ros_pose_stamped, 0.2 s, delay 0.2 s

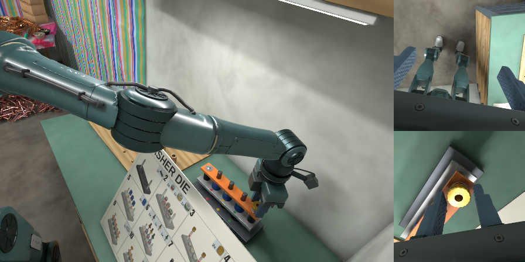R -157 -762 122, 1 0 -100, -95 32 -1, 37. L 457 -15 438, 0 0 -100, 0 -100 0, 110. Base. Camera -429 -430 637, 72 -33 -62, -33 -94 12
right_pose: {position: {x: -0.1573, y: -0.7616, z: 0.1217}, orientation: {x: -0.584, y: 0.812, z: -0.002, w: 0.004}}
right_gripper: {position: 0.0368}
left_pose: {position: {x: 0.4570, y: -0.0149, z: 0.4382}, orientation: {x: 1.000, y: 0.001, z: 0.000, w: 0.000}}
left_gripper: {position: 0.1100}
base: {forward: 0.0000, left: 0.0000, turn_left: 0.000}

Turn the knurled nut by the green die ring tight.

right_pose: {position: {x: -0.1563, y: -0.7620, z: 0.1214}, orientation: {x: -0.583, y: 0.812, z: -0.002, w: 0.003}}
right_gripper: {position: 0.0187}
left_pose: {position: {x: 0.4570, y: -0.0150, z: 0.4381}, orientation: {x: 1.000, y: 0.001, z: 0.000, w: 0.000}}
base: {forward: -0.0002, left: -0.0001, turn_left: 0.000}
